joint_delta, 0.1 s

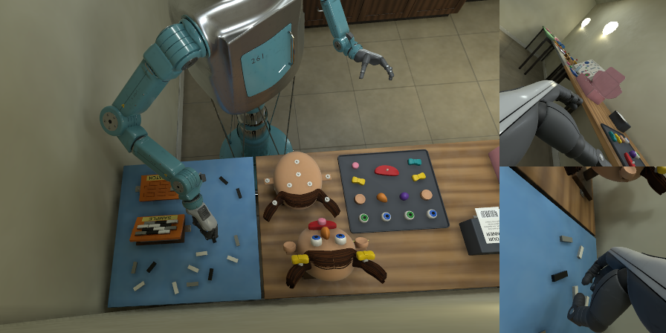R joints -25 51 5 110 15 -48 11, 354 -495 56, 4 -45 -89, 99 15 -2, 9, tips 17 30 106, 18 64 108, 7 44 74. L joints -36 41 -7 83 38 47 93, 302 410 79, 77 -63 0, -63 -77 2, 96, tips 15 12 123, 21 -106 124, 4 -106 125. Torso joints 437. Base. Camera 648 -445 1114, -33 20 -92, 63 77 -6

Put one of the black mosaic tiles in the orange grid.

R555555449433582572444501t500499500i500500500m500500500 B500500500
